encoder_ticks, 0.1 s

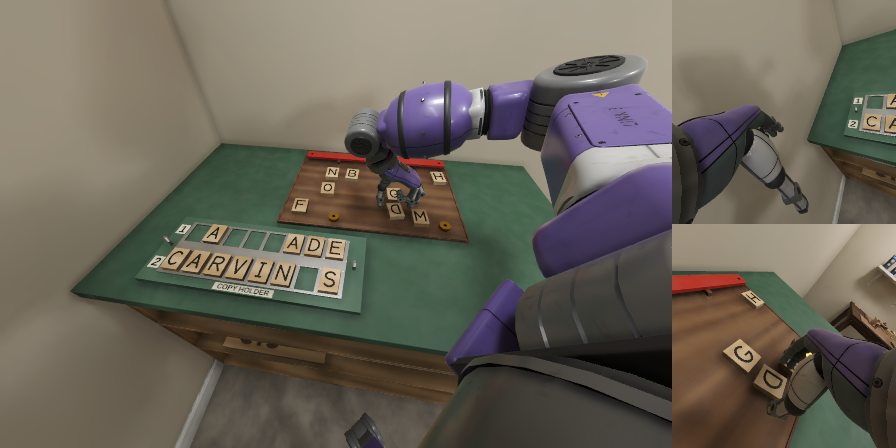R joints 129 72 -119 103 75 -106 157, 391 -459 54, 0 1 -100, -58 -81 -1, 60, tips 15 9 124, 24 84 125, 7 84 126, -10 40 66. L joints 83 39 -16 114 47 -115 30, 525 251 247, 0 0 -100, -100 0 0, 96, tips 15 12 123, 21 -106 124, 4 -106 125, -13 -107 122. Torso joints 418. Base. Head -40 47. Camera 152 -52 448, 52 -44 -73, -64 -76 0
3511,2865,696,3225,2902,846,3832,60,15,9,124,24,84,125,7,84,126,-10,40,66,2989,2490,1863,3340,2580,739,2387,96,15,12,123,21,-106,124,4,-106,125,-13,-107,122,418,0,0,2048,1591,2584

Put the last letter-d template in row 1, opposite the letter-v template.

3503,2871,695,3212,2897,852,3828,61,15,9,124,24,84,125,7,85,126,-10,40,66,2988,2490,1863,3341,2580,739,2387,96,15,12,123,21,-106,124,4,-106,125,-13,-107,122,418,0,0,2048,1591,2584
